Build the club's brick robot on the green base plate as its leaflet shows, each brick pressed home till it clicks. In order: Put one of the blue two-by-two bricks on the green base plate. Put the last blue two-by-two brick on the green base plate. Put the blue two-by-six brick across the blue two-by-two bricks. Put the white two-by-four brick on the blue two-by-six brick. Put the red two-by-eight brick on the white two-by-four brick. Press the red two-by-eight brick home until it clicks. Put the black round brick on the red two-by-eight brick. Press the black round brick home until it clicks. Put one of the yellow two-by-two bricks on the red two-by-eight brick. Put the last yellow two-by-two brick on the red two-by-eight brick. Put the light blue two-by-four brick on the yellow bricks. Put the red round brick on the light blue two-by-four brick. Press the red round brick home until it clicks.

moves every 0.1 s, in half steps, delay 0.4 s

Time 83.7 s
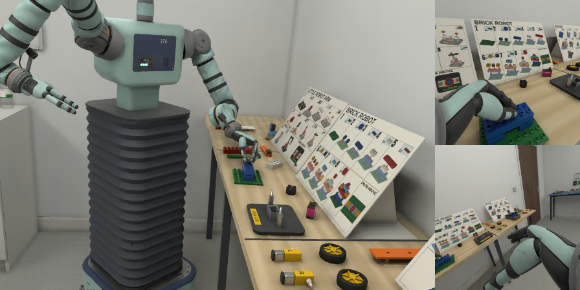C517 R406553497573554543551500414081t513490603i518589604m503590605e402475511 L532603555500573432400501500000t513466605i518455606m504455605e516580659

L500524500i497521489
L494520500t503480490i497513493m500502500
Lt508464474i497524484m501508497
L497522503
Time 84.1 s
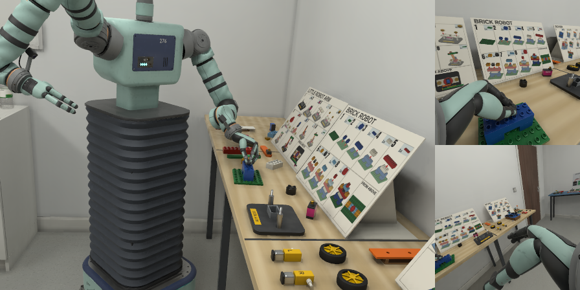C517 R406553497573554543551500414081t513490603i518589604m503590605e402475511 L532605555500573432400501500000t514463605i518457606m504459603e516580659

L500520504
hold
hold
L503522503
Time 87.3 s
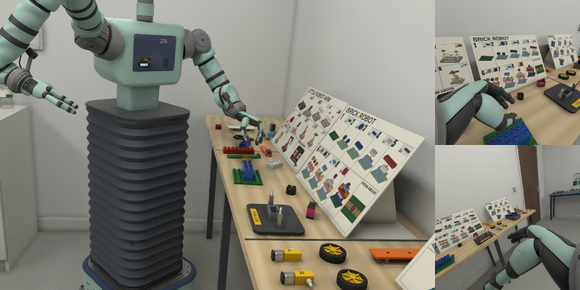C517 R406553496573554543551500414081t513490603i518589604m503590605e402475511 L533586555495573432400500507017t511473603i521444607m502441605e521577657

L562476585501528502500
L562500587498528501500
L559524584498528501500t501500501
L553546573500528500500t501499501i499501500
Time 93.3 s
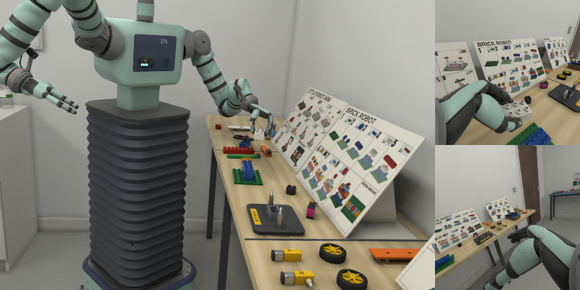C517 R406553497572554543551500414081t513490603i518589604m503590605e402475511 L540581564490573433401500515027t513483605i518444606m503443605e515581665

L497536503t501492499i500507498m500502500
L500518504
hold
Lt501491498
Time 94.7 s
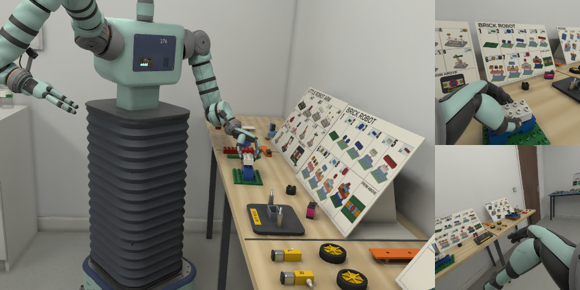C517 R406553497572554543551500414081t513490603i518589604m503590605e402475511 L532601556502573432400501498027t513484604i518444606m503443606e503586659

hold
L499500503
hold
hold
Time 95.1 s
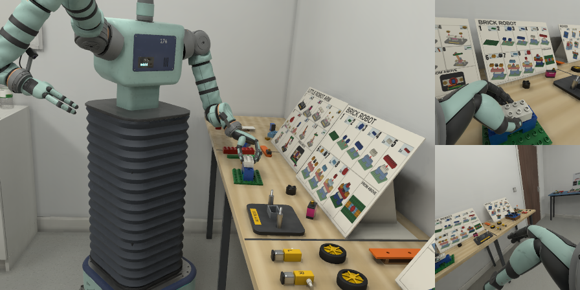C517 R406553496572554543551500414081t513490603i518589604m503590605e402475511 L533603556502573432400500497027t513484604i518444606m503443606e503586659

Lt501489499m500502499
Li499508498
Lt502488498m500503499
hold
L501500502t501492498i499507498m500502499
Lt500497500i500502500m500501500
Lt500501500i500499500m500499500
Lt500501500m500498500
Lt500502500i500498500m500498500
Lt500502500i500497500m500497500
Lt500505500i500493500m500494500
L501496502498498501500i500492499m500494500
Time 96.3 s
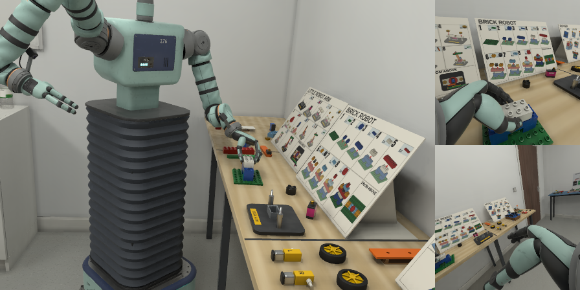C517 R406553497573554543551500414081t513490603i518589604m503590605e402475511 L533603556502573432400500497028t513484605i518443606m503442605e503586659

Lt500502500i500494499
L499498503500500500500t500499500
L499496503
L499484503i500501500
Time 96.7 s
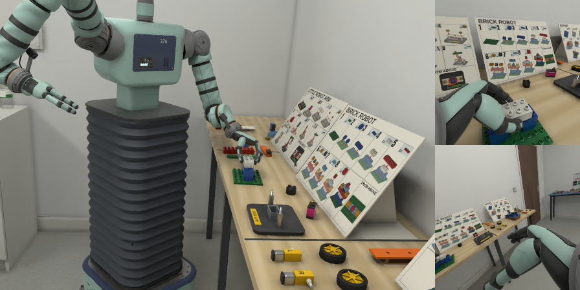C517 R406553496572554543551500414081t513490603i518589604m503590605e402475511 L533604556502573432400500497035t513487605i518440606m503439605e503586659

L501472502i500501500e507498495
L502468504
L499470503t499497500i500502500m500503500
L496480495t499495500i500505500m500505500
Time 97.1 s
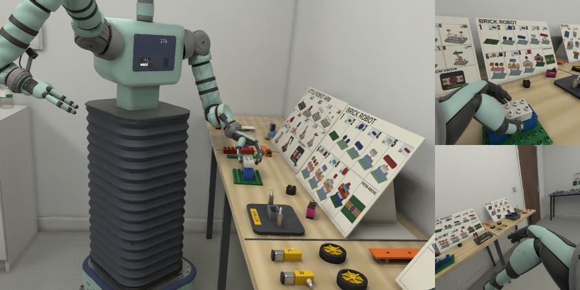C517 R406553497573554543551500414081t513490603i518589604m503590605e402475511 L533604556502573432400500496042t513489605i518434605m503434605e502586659

L494492490m500505500
Lt500495500i500505500m500505500
L498498501t500495500i500504500m500505500
Li500504500m500505500
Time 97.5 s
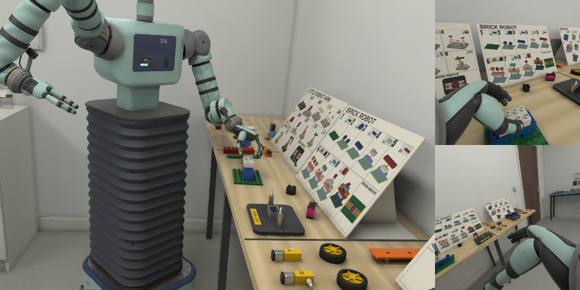C517 R406553497572554543551500414081t513490603i518589604m503590605e402475511 L533597556502573432400500496040t513487605i518435605m503435605e503586657

Lt500495500i500504500m500505500
Lt500495500i500504500m500505500
Lt500495500i500504500m500506500
Lt500495500i500505500m500506500
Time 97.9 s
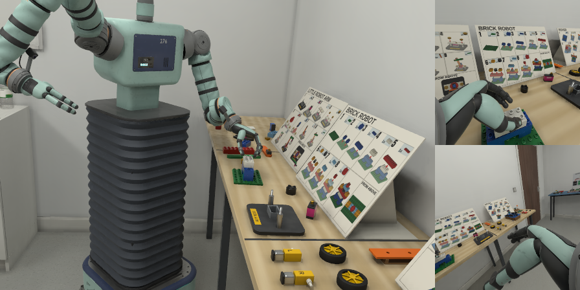C517 R406553496573554543551500414081t513490603i518589604m503590605e402475511 L532597555502573432400500496028t513482605i518441605m503441605e502586656

Lt500495500i500505500m500506500
L499504503t500495500i500505500m500506500
L499510503t500495500i500505500m500506500
L501512502t500495500i500505500m500506500
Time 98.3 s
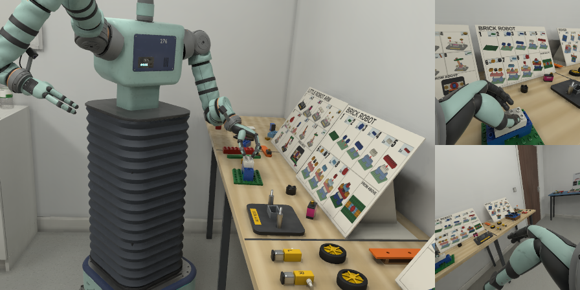C517 R406553497572554543551500414081t513490603i518589604m503590605e402475511 L532597555502573432400500496017t513476605i518445605m503447606e502586656

L503514501t500494500i500505500
L503518501t500494500i500505500
L502522499t500496498i500503499m500500501
L504524498t502480491i499513494m500504498
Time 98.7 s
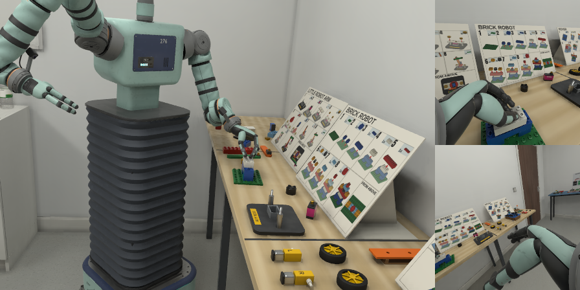C517 R406553497572554543551500414081t513490603i518589604m503590605e402475511 L532598555502573432400500496005t513471605i518451605m503455605e502586656

L504526500t504466480i497522488m500508496
L500524500t505461473i496526484m501510494e505500502
L494520500t506466476i495524485m500507497
Li496524484m500508497
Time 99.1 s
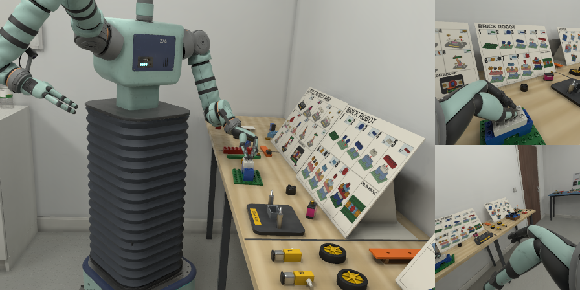C517 R406553497573554543551500414081t513490603i518589604m503590605e402475511 L532600554503573431400500496000t514466605i518456606m504461603e502586656

L497518503
hold
Lt506467476
hold
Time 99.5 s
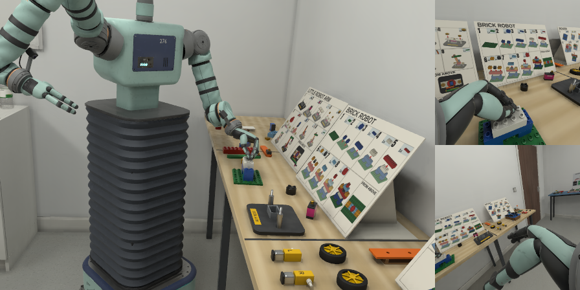C517 R406553497573554543551500414081t513490603i518589604m503590605e402475511 L533600554503573431400500496000t513459603i519459604m504465600e503586656

hold
L501522502
L503524501
L498524501
L496524502
hold
L498524501
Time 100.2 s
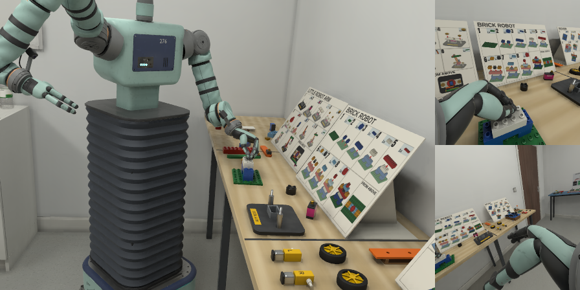C517 R406553497573554543551500414081t513490603i518589604m503590605e402475511 L533601554502573431400500497000t513459603i518461604m504465600e504586656

hold
hold
hold
L501506502
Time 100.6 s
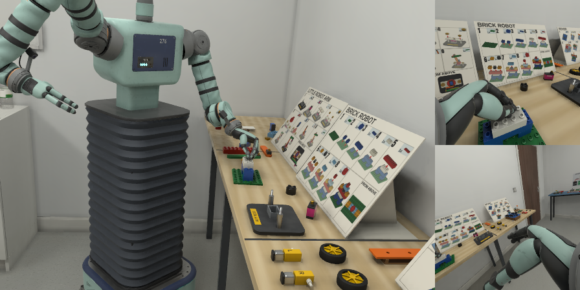C517 R406553497573554543551500414081t513490603i518589604m503590605e402475511 L533601554502572431400500497000t513459603i518461604m504465600e503586656

L501488502
L501476502
L501470502t507472480i497520487m500503499
L498480505t507473480e505496496
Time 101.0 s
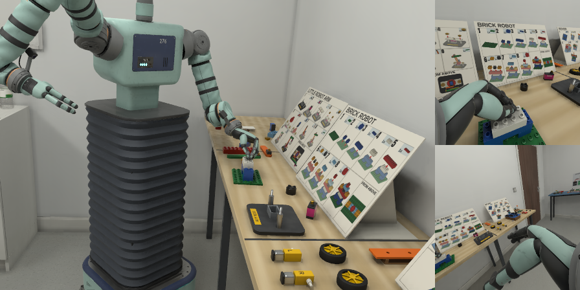C517 R406553497573554543551500414081t513490603i518589604m503590605e402475511 L533601554503573431400500497000t513459603i518461604m504465600e503586656

L497490503t507472478i497521486m500504498
L501496502
Lm500504498
hold
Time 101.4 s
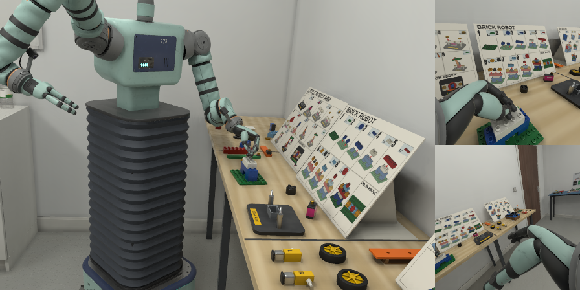C517 R406553496572554543551500414081t513490603i518589604m503590605e402475511 L533597554502573432400500496000t511456601i518462603m504468599e502586655

Lt507474481i498519488m500503499
L500482506500502500500t505479484i499515491m500500501
L504456509500506500500t502498496i501499499m498488504
L520448526500514500500t500523503i503480504m498473507
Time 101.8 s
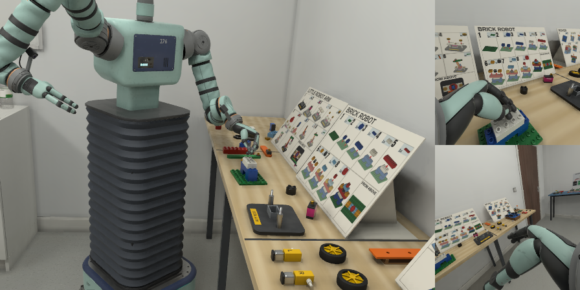C517 R406553497573554543551500414081t513490603i518589604m503590605e402475511 L533596554502573432400500496000t511455601i518462603m504468599e503586655

L540460555500526500500t499532503i504475504m497468507e561478563
L553476573500534500500t498531503m496471508e582462598
L554488577501538502500t498520501i500487500m499484502
L550494577501540502500t500508500i498495499
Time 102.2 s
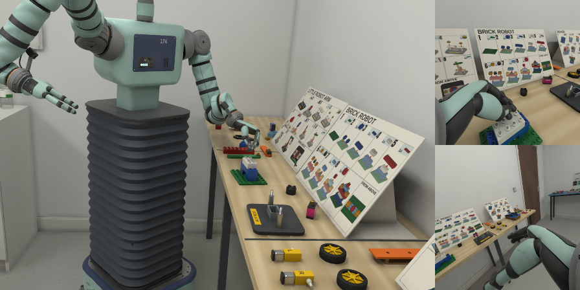C517 R406553497573554543551500414081t513490603i518589604m503590605e402475511 L533592555501573432400500498000t511456600i517461603m504468599e504585655

L541496576500538500500m502498500
L529498575502538499500t501501501
L518498575502538499500i499500500
L508498575501538502500
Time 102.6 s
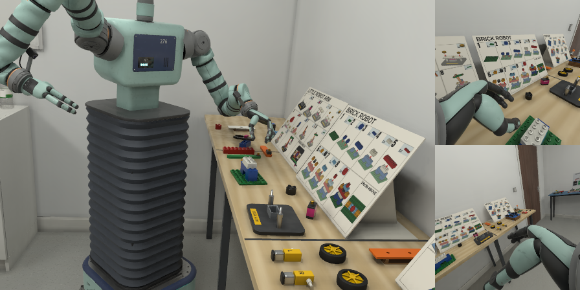C517 R406553497572554543551500414081t513490603i518589604m503590605e402475511 L543586568485574434402500522035t511484603i521437607m501437606e519578673

L499498576501538502500
L492498575500538500500t501499501i499500499m501500499
L487498573500538500500
L484498572501538502500
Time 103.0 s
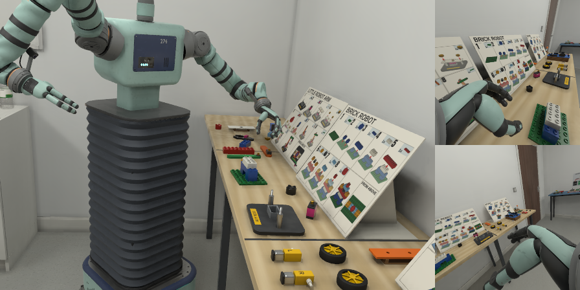C517 R406553497572554543551500414081t513490603i518589604m503590605e402475511 L549586583470575441411500546040t511487603i519435606m503435606e529561695

L479500569501538502500
L472502568500538500500
L468508570500538500500
L467518570500540500500
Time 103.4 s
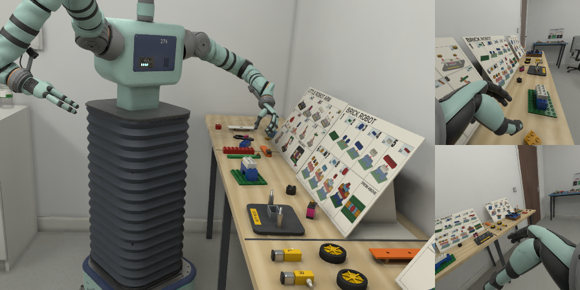C517 R406553497572554543551500414081t513490603i518589604m503590605e402475511 L547586599454575452428500569039t512487604i518435606m503435605e534538708

L468530570500540500500
L475546558501536502500
L480562545501534502500
L488562529500528500500
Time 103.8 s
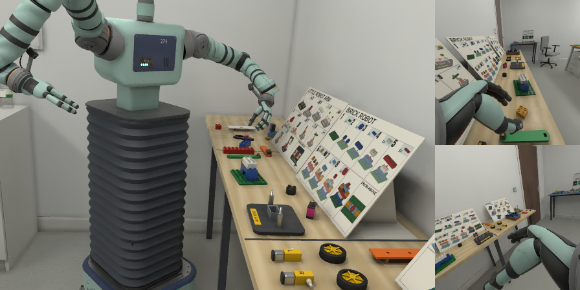C517 R406553497572554543551500414081t513490603i518589604m503590605e402475511 L541587617442575469453500588038t512486605i518435605m504435605e530533716

L495546513502520499500
L495528504502512499500
L496510502
hold
